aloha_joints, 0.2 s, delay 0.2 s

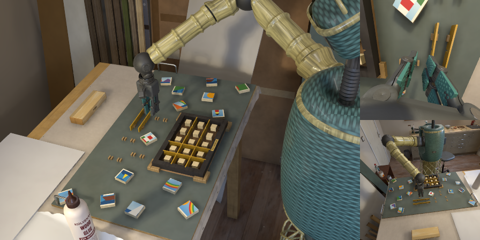R joints 118 38 45 94 -68 -64 -37, 804 -256 1005, -1 0 -100, 98 -19 -1, 22. Torso joints 716. Base. Camera 86 961 2073, 34 -70 -63, -92 -38 -8
[2.053, 0.664, 0.788, 1.639, -1.179, -1.116, -0.652, 0.20, 0.716, 0.000, 0.000, 0.000]

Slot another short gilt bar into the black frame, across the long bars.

[2.018, 0.657, 0.812, 1.547, -1.171, -1.138, -0.916, 0.20, 0.716, 0.000, 0.000, 0.000]
